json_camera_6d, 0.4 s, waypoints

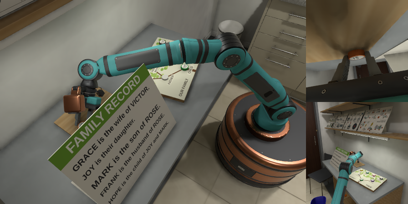R -291 91 866, -19 98 10, 96 21 -19, 37. Base. Camera 763, -2 -61 -79
{"arm": {"position": [-0.291, 0.091, 0.866], "rotation": [0.202, -0.062, 0.977, 0.961, 0.206, -0.186], "gripper": 0.037}, "base": [0.000, 0.000, 0.000]}

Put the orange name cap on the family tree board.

{"arm": {"position": [-0.280, 0.038, 0.850], "rotation": [0.329, -0.024, 0.944, 0.884, 0.359, -0.299], "gripper": 0.000}, "base": [0.000, 0.000, 0.000]}
